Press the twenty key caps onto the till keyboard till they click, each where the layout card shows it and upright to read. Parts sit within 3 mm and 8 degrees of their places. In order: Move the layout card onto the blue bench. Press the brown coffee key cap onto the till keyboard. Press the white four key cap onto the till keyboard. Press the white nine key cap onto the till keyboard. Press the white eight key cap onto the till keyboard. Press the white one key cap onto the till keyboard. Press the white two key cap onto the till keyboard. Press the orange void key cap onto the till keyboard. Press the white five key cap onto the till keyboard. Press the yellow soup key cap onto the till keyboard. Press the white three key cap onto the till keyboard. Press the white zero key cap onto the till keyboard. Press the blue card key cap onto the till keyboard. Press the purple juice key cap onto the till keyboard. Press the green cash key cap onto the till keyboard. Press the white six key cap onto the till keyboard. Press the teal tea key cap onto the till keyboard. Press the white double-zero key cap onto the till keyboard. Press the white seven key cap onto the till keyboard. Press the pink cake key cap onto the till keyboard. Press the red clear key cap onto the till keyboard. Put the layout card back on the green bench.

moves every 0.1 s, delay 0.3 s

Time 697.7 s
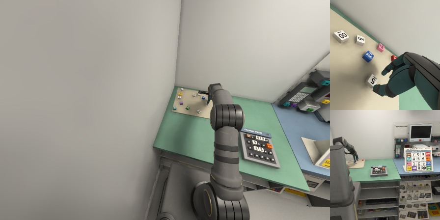C551 R584647394500600500556500583016t513519605i513559605m505536562e550572301

hold
hold
R501499499
hold
hold
R501500500500501500500
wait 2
R497506501500499500500t500497500i499503500
R495512502
R495515502
R498513501i500501500
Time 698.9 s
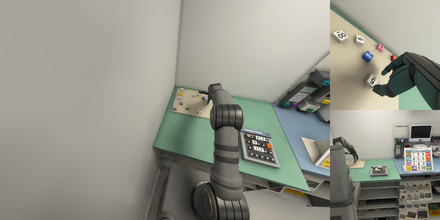C550 R584648394500600500556500583016t513519605i513560605m505536562e550572301

R500508499
hold
hold
hold
R500500500t500504500i500498500
